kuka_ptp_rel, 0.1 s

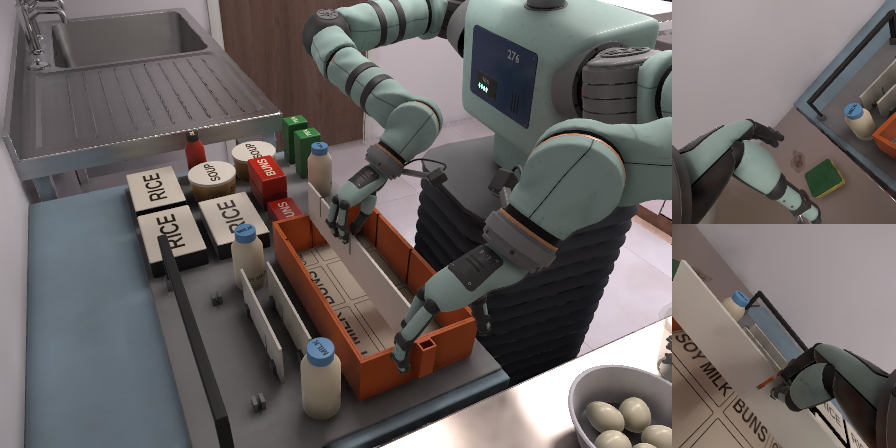R joints 97 13 -86 100 72 -103 134, 438 138 149, 17 2 -99, 97 20 17, 0, tips 13 35 103, 17 45 105, 3 44 105. L joints 91 112 -89 114 100 -55 47, 458 458 253, 0 0 -100, -100 -9 0, 81, tips 13 10 103, 18 -89 104, 3 -90 105. Torso joints 250. Base. Camera 678 752 649, -27 -76 -59, -94 33 0

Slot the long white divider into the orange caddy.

R: PTP_REL {A1 -0.56, A2 -0.32, A3 -0.44, A4 -0.34, A5 -0.80, A6 0.31, A7 0.06}
